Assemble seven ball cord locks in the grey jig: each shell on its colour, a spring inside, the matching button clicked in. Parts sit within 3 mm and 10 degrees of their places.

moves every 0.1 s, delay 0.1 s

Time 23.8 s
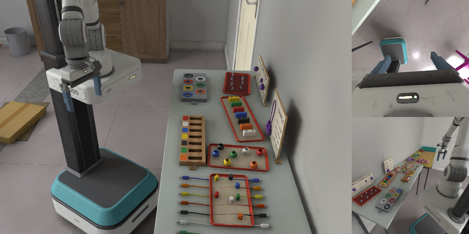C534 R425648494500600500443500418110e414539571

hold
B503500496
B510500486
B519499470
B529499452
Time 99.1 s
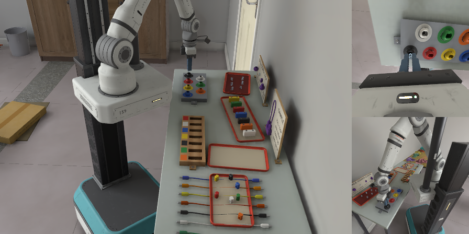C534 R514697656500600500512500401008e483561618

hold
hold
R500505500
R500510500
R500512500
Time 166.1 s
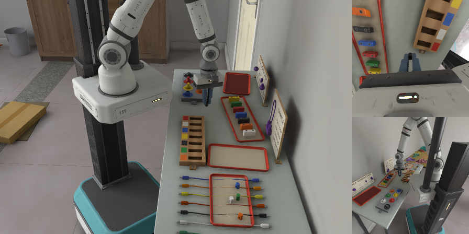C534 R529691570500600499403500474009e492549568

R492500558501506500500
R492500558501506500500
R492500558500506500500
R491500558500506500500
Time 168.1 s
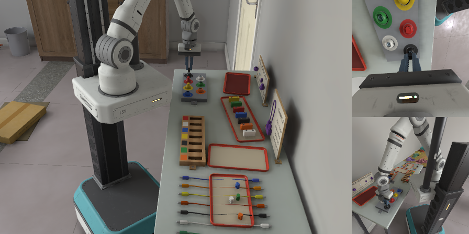C534 R514697656500600500400500507009e483561618

hold
R500505500
R500510499
R500512499
R500512500
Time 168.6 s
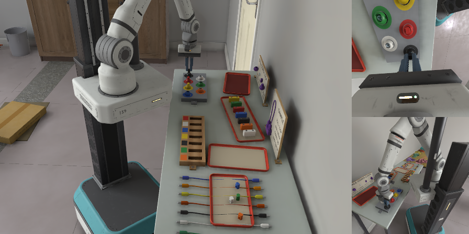C534 R514700656500600500400500507009e484563620

R500512500
R500513500
R500513500
hold
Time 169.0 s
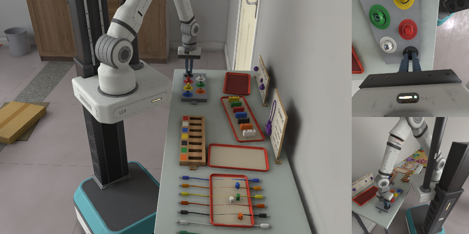C534 R514702656500600501400500507009e485564621

hold
R500506500
R500501500499500500511
R500500500
R500500499500500500500
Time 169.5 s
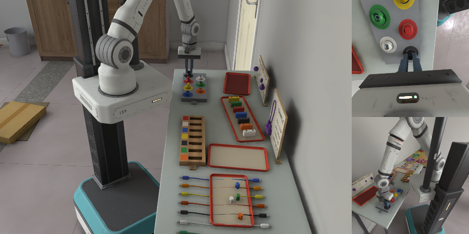C534 R514702656500600500400500507020e485564621

hold
hold
hold
R500490500500499500500
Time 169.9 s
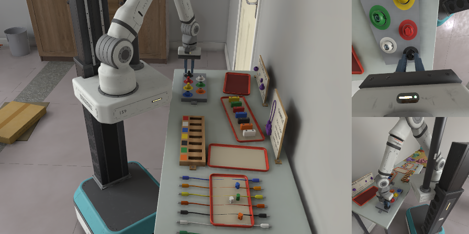C534 R514702656500600500400500507020e485563620

R501480496
R504475480500497500500
R507477463500496500500
R509485451500495500500
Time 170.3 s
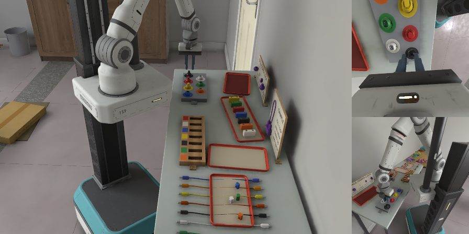C534 R515693649500600500400500503020e482556612

R509494445500495500500
R510499443500495500500
R511500443500495500500
R510500443499495500500
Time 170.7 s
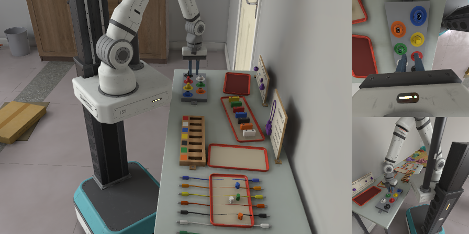C534 R520691626500600501400500496020e485551599

R510500443499494500500
R510500443499494500500
R510500443500495500500
R510500443500495500500
